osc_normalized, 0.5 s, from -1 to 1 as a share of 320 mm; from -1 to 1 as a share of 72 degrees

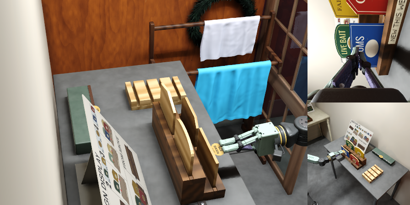R 625 312 107, 85 52 -7, -6 -4 -100, 0. Base. Camera 563 1281 1006, 22 -76 -62, -95 -30 2

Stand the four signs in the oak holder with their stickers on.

[0.019, 0.008, -0.030, 0.000, 0.000, 0.000, 1.00, 0.000, 0.000, 0.000]
